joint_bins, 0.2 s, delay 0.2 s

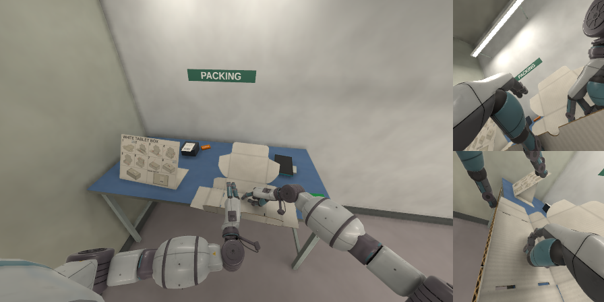R joints 54 31 -65 83 77 -41 -34, 683 13 799, 6 16 -98, 37 91 17, 0, tips 44 95 117, 40 138 149, 7 50 80. L joints 30 36 -68 115 -63 -88 92, 588 132 925, 80 28 -53, -50 -18 -85, 119, tips 21 17 151, 30 -130 153, 6 -130 155. Torso joints 554. Base. Head 17 36. Camera 129 24 1551, 78 23 -58, 29 -96 0

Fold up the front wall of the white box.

129 128 128 129 127 128 129 0 128 128 128 128 127 128 128 128 128 133 126 132 120 141 135 129 234 129 127 128 128 128 128 128 128 128 127 128 128 128 128 128
